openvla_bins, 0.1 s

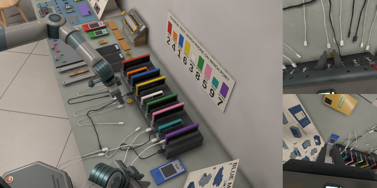R 7 311 939, 41 31 86, -63 -59 51, 25. L -108 30 1388, 26 55 80, -37 -70 61, 26. Base. Camera 1122, 0 -66 -75

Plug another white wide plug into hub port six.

128 128 128 128 128 128 49 126 133 131 133 138 121 51 128 128 128
